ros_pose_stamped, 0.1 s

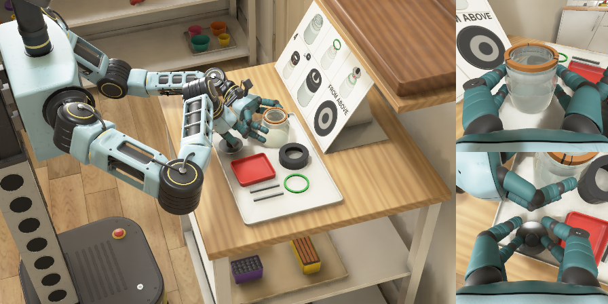R 475 -168 52, 43 10 -90, 23 -97 0, 28, tips 19 -23 131, 19 22 131, -19 23 131, -19 -23 131. L 586 -179 48, 37 -90 -20, -92 -38 0, 66, tips 19 40 131, 19 -42 131, -19 -45 131, -19 43 131. Camera -4 -1359 1222, 26 67 -69, 92 -40 -5
right_pose: {position: {x: 0.4749, y: -0.1679, z: 0.0516}, orientation: {x: -0.967, y: -0.114, z: -0.226, w: 0.026}}
right_gripper: {position: 0.0284}
right_thumb: {thumb_x: 0.0186, thumb_y: -0.0225, thumb_z: 0.1312}
right_index: {index_x: 0.0186, index_y: 0.0221, index_z: 0.1309}
right_middle: {middle_x: -0.0186, middle_y: 0.0231, middle_z: 0.1308}
right_ring: {ring_x: -0.0186, ring_y: -0.0231, ring_z: 0.1307}
left_pose: {position: {x: 0.5865, y: -0.1787, z: 0.0482}, orientation: {x: 0.646, y: -0.431, z: 0.523, w: 0.352}}
left_gripper: {position: 0.0658}
left_thumb: {thumb_x: 0.0190, thumb_y: 0.0402, thumb_z: 0.1308}
left_index: {index_x: 0.0186, index_y: -0.0418, index_z: 0.1315}
left_middle: {middle_x: -0.0186, middle_y: -0.0452, middle_z: 0.1311}
left_ring: {ring_x: -0.0186, ring_y: 0.0425, ring_z: 0.1314}

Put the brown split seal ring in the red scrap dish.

right_pose: {position: {x: 0.4750, y: -0.1681, z: 0.0589}, orientation: {x: -0.967, y: -0.114, z: -0.226, w: 0.027}}
right_gripper: {position: 0.0341}
right_thumb: {thumb_x: 0.0186, thumb_y: -0.0254, thumb_z: 0.1311}
right_index: {index_x: 0.0186, index_y: 0.0247, index_z: 0.1308}
right_middle: {middle_x: -0.0186, middle_y: 0.0249, middle_z: 0.1308}
right_ring: {ring_x: -0.0186, ring_y: -0.0249, ring_z: 0.1307}
left_pose: {position: {x: 0.5866, y: -0.1788, z: 0.0471}, orientation: {x: 0.646, y: -0.430, z: 0.524, w: 0.353}}
left_gripper: {position: 0.0510}
left_thumb: {thumb_x: 0.0180, thumb_y: 0.0063, thumb_z: 0.1237}
left_index: {index_x: 0.0226, index_y: 0.0092, index_z: 0.1115}
left_middle: {middle_x: -0.0146, middle_y: 0.0108, middle_z: 0.1111}
left_ring: {ring_x: -0.0146, ring_y: -0.0095, ring_z: 0.1120}
